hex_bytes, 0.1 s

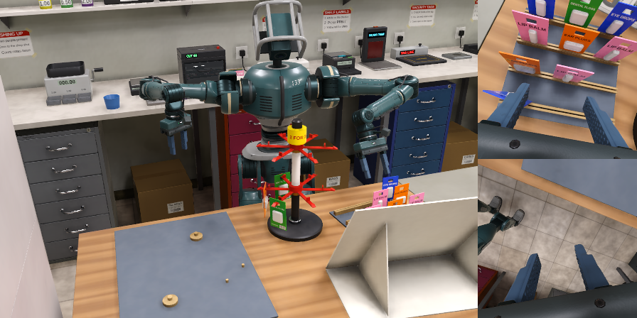R -241 659 1523, 1 100 1, -65 1 -76, 46. L 474 755 1469, 20 85 -49, -92 0 -38, 73. Base. Camera 907, -1 42 91, 100 3 0

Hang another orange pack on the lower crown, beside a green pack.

80080080080080080094389B72686A800800800574800800800
